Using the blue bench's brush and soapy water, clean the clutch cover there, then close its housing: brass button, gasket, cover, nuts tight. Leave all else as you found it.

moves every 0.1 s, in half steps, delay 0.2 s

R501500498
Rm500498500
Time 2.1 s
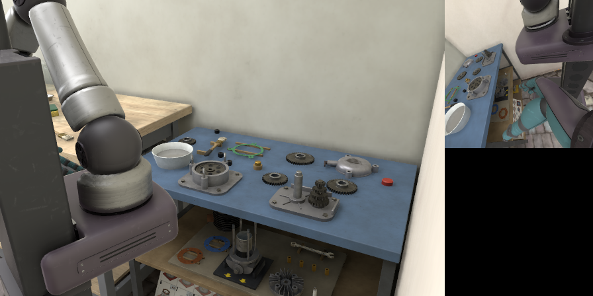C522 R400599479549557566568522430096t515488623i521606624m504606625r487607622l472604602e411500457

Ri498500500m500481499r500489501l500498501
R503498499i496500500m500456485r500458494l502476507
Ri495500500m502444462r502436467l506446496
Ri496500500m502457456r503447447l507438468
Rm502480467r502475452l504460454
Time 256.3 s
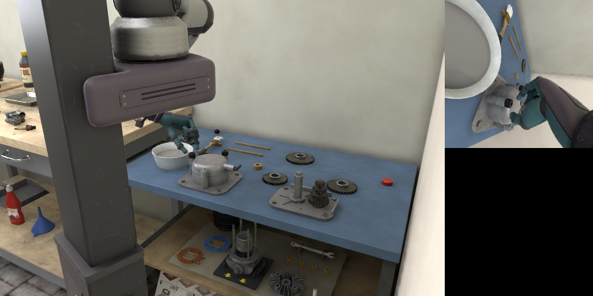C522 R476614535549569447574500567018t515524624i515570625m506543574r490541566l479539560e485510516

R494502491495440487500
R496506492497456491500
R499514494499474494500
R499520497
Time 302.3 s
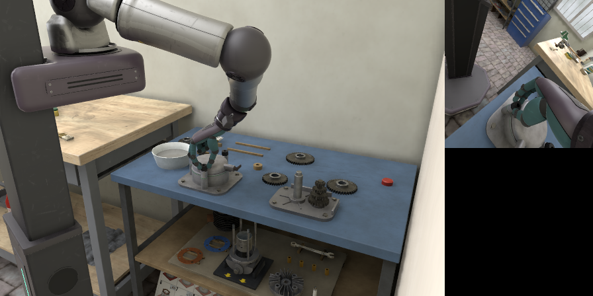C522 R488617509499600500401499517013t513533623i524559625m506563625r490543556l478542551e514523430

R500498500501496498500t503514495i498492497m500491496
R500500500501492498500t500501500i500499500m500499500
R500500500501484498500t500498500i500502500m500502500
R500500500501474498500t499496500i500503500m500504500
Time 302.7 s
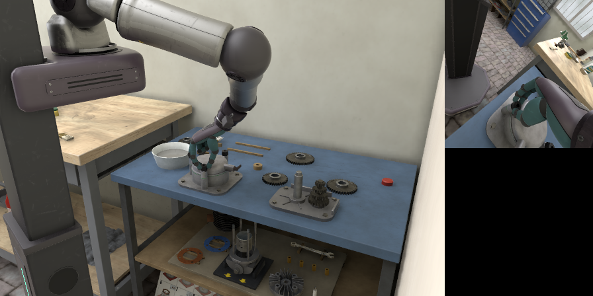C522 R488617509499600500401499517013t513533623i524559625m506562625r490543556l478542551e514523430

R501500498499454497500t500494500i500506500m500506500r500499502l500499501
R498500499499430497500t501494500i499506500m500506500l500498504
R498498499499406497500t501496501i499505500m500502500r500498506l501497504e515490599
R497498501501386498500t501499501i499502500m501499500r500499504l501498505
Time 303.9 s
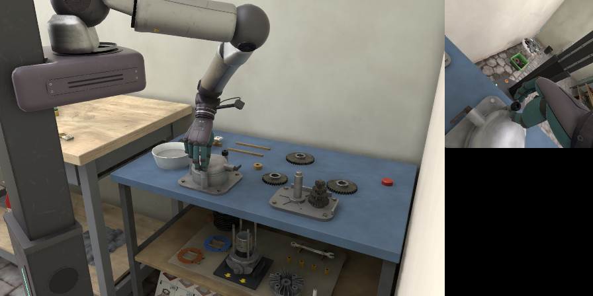C522 R489616509500600501480501402027t515526625i523568625m507568625r490541564l478539559e517514470

R497498498500370500500r500499501
R498498496501368498500e484454549
R498498499499368497500
R498498499499370497500
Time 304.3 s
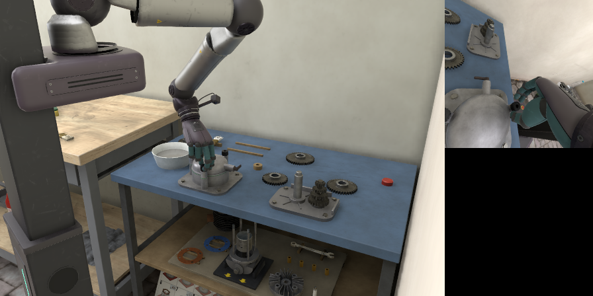C522 R488616509500600501555501417028t515526625i523568625m507568625r490541565l479539560e515506482

R498498499501370498500e485448533
R497498498500370500500
R498498496500368500500e493450510
R497498498501368498500
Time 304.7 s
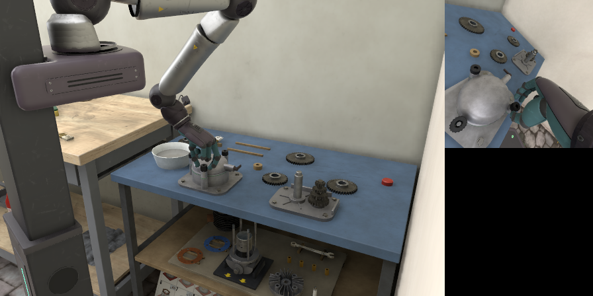C522 R489616509500600500598500480028t515526625i523568625m507568625r490540566l479539560e512498490

R498498496501370498500
R497500498501370498500e504456483
R498498499500368500500
R499498497502368501500
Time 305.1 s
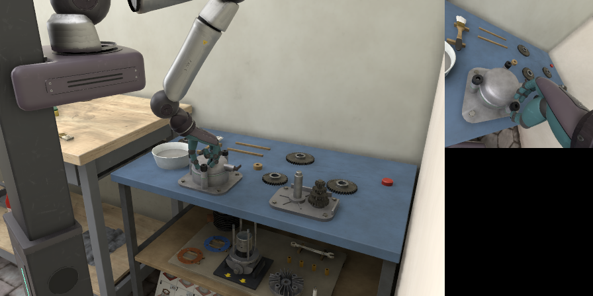C522 R488616509500600500584500555028t515526625i523568625m507568625r490540566l479539560e511489492

R502498497502370501500
R502500494501376498500e503466478
R503500495501380498500e478474533
R504500498501378498500e449486586
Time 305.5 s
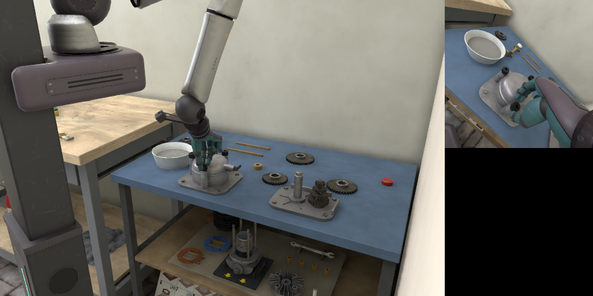C522 R488616509500600501521499598028t515526625i523568625m507568625r490540566l479539560e512481487

R502500501500374500500
R500500500497370501500
R499498497497368501500
R498498496497368501500
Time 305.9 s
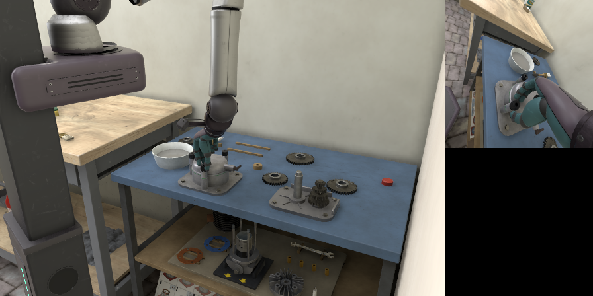C522 R489616509501600501459499591028t515526625i523568625m507568625r490540566l479539560e506478497

R497498498500368500500
R498500499500368500500
R498500499498372499500
R500500500498390499500
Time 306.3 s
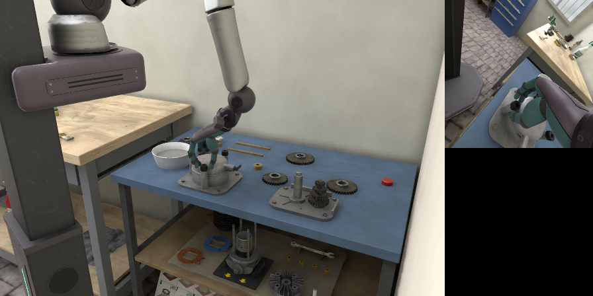C522 R489616509500600501404500527028t515526625i523568625m507568625r490540566l479539560e493480513

R497500501498416499500
R498500499499450502500
hold
hold
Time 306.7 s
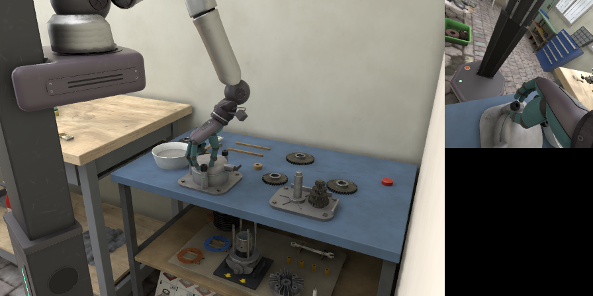C522 R489616509500600501406501466028t515526625i523568625m507568625r490540566l479539560e479483525

hold
hold
R499500497501504498500t500506500i500493500m500495500
R499500497501508498500i500490500
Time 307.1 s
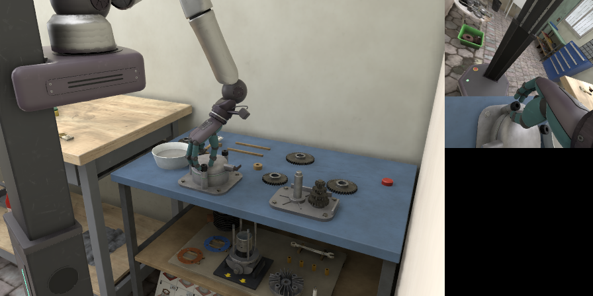C522 R489616509500600500412500452028t515526625i523568625m507568625r490540566l479539560e477484526

R501500498500520500500t500506500i500495500m500495500
R501500498500534500500t500505500i500495500m500495500
R502502497500560500500t500500499i500500499m500495500
R501500496502584501500t502515495i499490497m499492497r500501499l500500499
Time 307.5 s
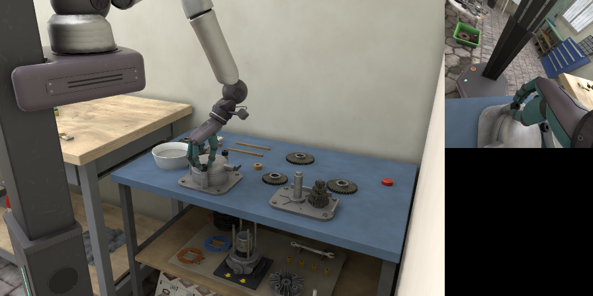C522 R489616509500600500410500456018t515530625i524562626m507564625r490540566l479539560e478484526

R502500497502606501500t504529488i497484494m499487493r500500497l500500497e582486435
R502500497502622501500t505535484i497482493m499484491l501500497
R501500498502630501500i497482493r500500497
R499498497500632500500m499484492r500500497l501501497
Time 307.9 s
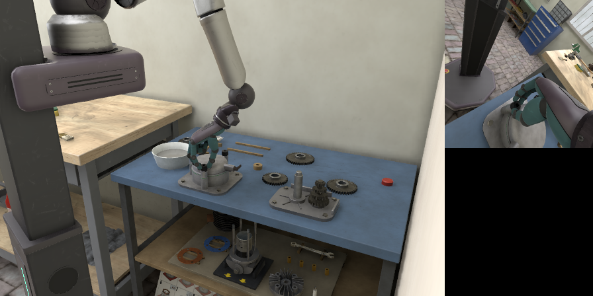C522 R489617509500600500400500507014t515533624i524560625m506562625r490540564l479539558e487483519

R499498497500632500500t504532485
R499498497502632501500t503526490i496486495m498487494r500500497
R500498500502630501500t502520493i496489496m499490496r500500497l500500498
R500498500502628501500t502518493m499491496l500500498e541508439
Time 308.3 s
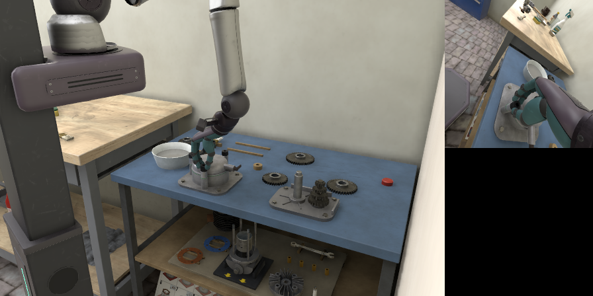C522 R489617509500600500434500575013t515533624i525560625m507562625r490540561l479540555e501479504

R502498501499626502500t502520493r500501497l500500498
R502500501500626500500l500501498
R503500499500628500500t503524491i498487495m500490495
R504500498499630497500t504529488i498486495m500489495r500501499
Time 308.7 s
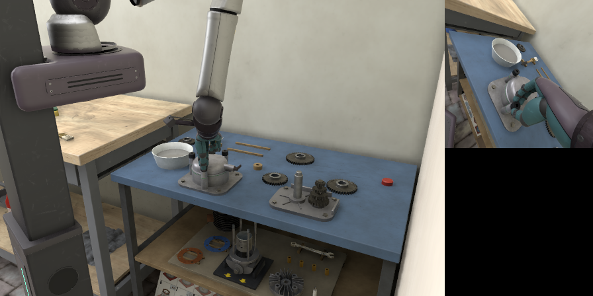C522 R488617509499600501504499600014t515532624i523560625m506561625r490540558l479540553e509480492

R502500497498632499500t504530488l500501499
R501498498498632499500r499501499
R501498498498632499500r499501499
R501500498498632499500
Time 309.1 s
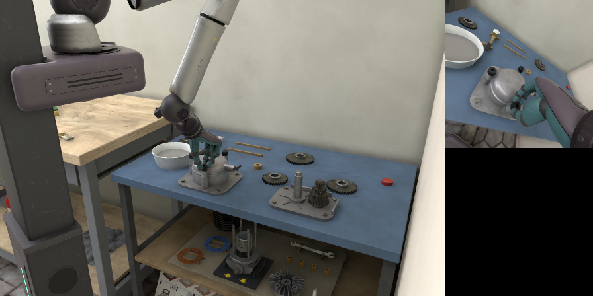C522 R488617509499600501572500569014t515532624i524559625m507561625r490541557l478541551e509486493

R503500499498632499500t503527489i497487495r500501500e504540498
R503498499500632500500
R504498498500634500500t503526490i498488495m499490495
R502500497500634500500e517546468
